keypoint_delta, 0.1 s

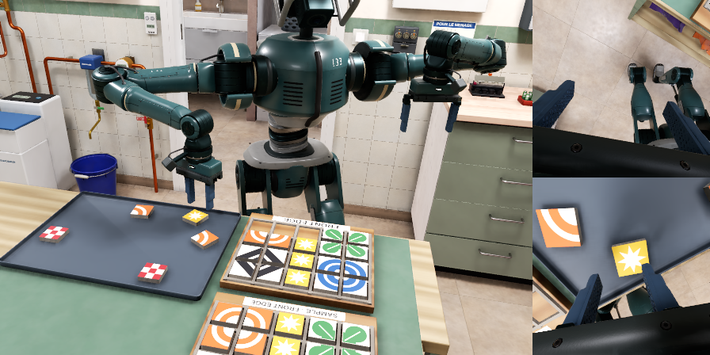R -152 577 976, 0 100 -1, -85 0 53, 50. L 428 396 1079, 0 100 0, -100 0 -5, 110. Base. Camera 640, 1 46 89, 100 -3 0

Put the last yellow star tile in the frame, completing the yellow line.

R487500503498501501499499502 L500500500 B500500500
